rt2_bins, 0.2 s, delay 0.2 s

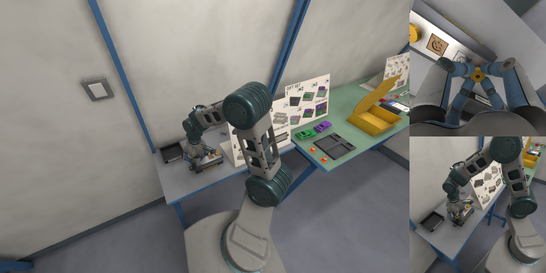R 476 85 69, 0 0 -100, -4 100 0, 21, tips 0 -20 156, 20 0 157, 0 20 157, -20 0 156. Base. Camera 17 145 761, 66 -15 -74, -23 -97 0

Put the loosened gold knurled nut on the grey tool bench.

0 128 129 129 128 129 219 245 128 128 128 128 128 128 128 128 128 128 128 128 128 128 128
